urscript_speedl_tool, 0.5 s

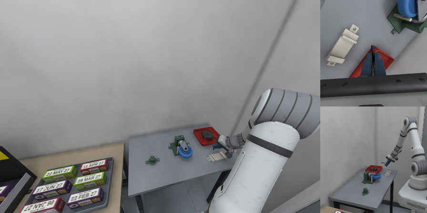R 377 612 485, -28 83 49, -78 -49 39, 5. Camera 744, 0 52 86, 100 0 0

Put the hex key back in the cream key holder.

speedl(in_tool([0.002, -0.111, 0.048, 0.17, -0.22, 1.26]), a=5)
rq_move(255)
